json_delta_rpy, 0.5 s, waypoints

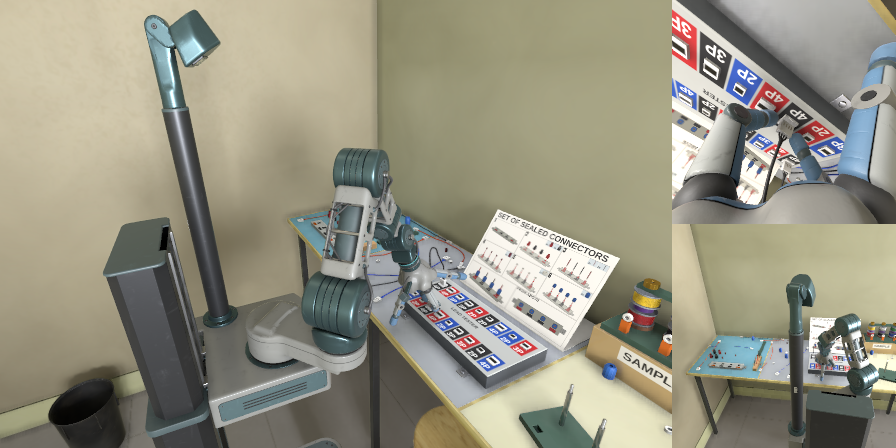R 525 65 67, 43 -2 -90, 8 100 1, 29, tips 0 -24 157, 124 0 138, 0 24 158, -124 0 138. Base. Camera -29 -686 731, 31 86 -40, 93 -36 -5

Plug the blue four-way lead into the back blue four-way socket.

{"arm": {"position": {"x": -144.4, "y": -6.7, "z": 138.4}, "rotation": {"roll": 0.8, "pitch": 17.6, "yaw": 0.1}, "thumb": {"thumb_x": 0.0, "thumb_y": -1.0, "thumb_z": 0.4}, "middle": {"middle_x": 0.0, "middle_y": 0.0, "middle_z": -0.1}, "ring": {"ring_x": -0.2, "ring_y": 0.0, "ring_z": -0.6}}}
